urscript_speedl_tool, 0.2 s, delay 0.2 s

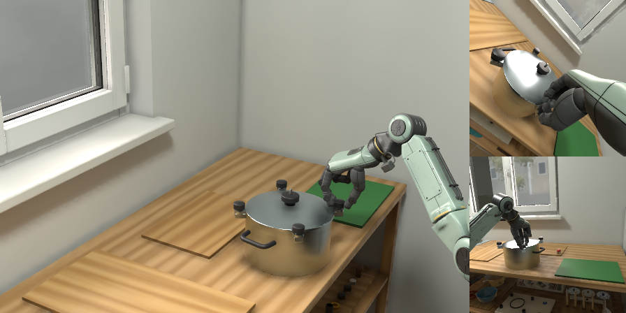R 284 724 1520, -5 99 13, -90 -10 42, 22, tips 19 36 148, 31 76 150, 8 77 149, -13 48 75. Base. Camera 1662, 1 37 93, 100 -2 0

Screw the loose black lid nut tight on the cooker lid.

speedl(in_tool([0.001, 0.002, 0.000, 0.02, 0.12, 1.22]), a=5)
rq_move(239)
set_thumb([0.005, -0.002, 0.003])
set_index([0.000, 0.000, 0.000])
set_middle([0.000, 0.000, 0.000])
set_ring([0.000, 0.003, -0.007])
set_base([0.000, 0.000, 0.00])
